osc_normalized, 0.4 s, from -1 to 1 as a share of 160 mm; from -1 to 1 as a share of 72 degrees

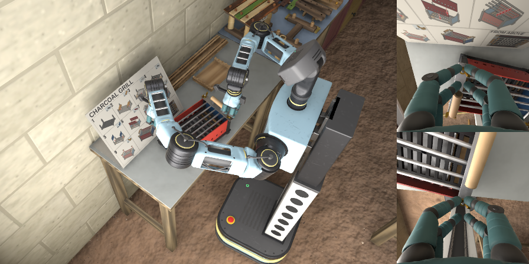R 298 -48 960, 0 0 -100, -5 -100 0, 3, tips 19 -10 131, 19 9 131, -19 10 131, -19 -10 131. L 539 153 959, 0 0 -100, -12 -99 0, 3, tips 19 10 131, 19 -9 131, -19 -10 132, -19 9 131. Base. Camera 27 850 2157, 24 -51 -83, -89 -46 3

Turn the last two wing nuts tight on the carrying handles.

[-0.002, 0.001, -0.001, 0.000, 0.000, 0.708, 0.94, 0.000, 0.000, 0.000, 0.000, 0.000, 0.000, 0.000, 0.000, 0.000, 0.000, 0.000, 0.000, 0.005, -0.001, -0.001, 0.004, -0.004, 0.718, 0.95, 0.000, 0.000, 0.000, 0.000, 0.000, 0.000, 0.000, 0.000, 0.000, 0.000, 0.000, 0.000, 0.000, 0.000, 0.000]
